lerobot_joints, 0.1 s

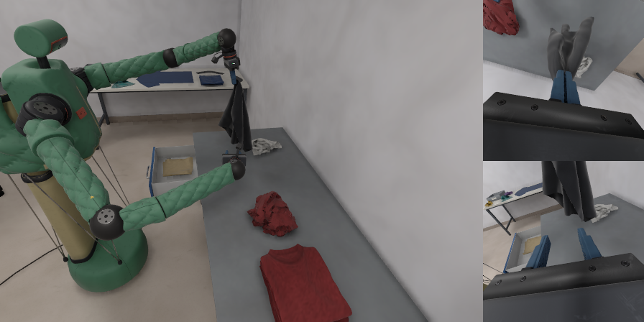R joints 55 54 -53 86 140 -59 105, 873 -284 1126, 15 96 -24, 99 -15 0, 50. L joints 100 16 -74 73 83 -104 62, 918 -25 1403, 20 0 -98, -10 99 -2, 2. Torso joints 782. Base. Camera 655 -1284 1814, 21 78 -58, 97 -22 5
{"right_j1.pos": 54.8, "right_j2.pos": 53.7, "right_j3.pos": -53.2, "right_j4.pos": 86.5, "right_j5.pos": 139.6, "right_j6.pos": -58.8, "right_j7.pos": 104.9, "right_grip.pos": 46, "left_j1.pos": 100.0, "left_j2.pos": 16.3, "left_j3.pos": -73.6, "left_j4.pos": 73.3, "left_j5.pos": 83.4, "left_j6.pos": -104.5, "left_j7.pos": 61.7, "left_grip.pos": 2, "t1.pos": 782.4, "forward.pos": 0.0, "left.pos": 0.0, "turn_left.pos": 0.0}

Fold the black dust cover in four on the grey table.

{"right_j1.pos": 54.8, "right_j2.pos": 53.7, "right_j3.pos": -53.2, "right_j4.pos": 86.5, "right_j5.pos": 139.6, "right_j6.pos": -58.8, "right_j7.pos": 105.0, "right_grip.pos": 46, "left_j1.pos": 100.0, "left_j2.pos": 16.3, "left_j3.pos": -73.6, "left_j4.pos": 73.3, "left_j5.pos": 83.4, "left_j6.pos": -104.5, "left_j7.pos": 61.7, "left_grip.pos": 0, "t1.pos": 782.4, "forward.pos": 0.0, "left.pos": 0.0, "turn_left.pos": 0.0}
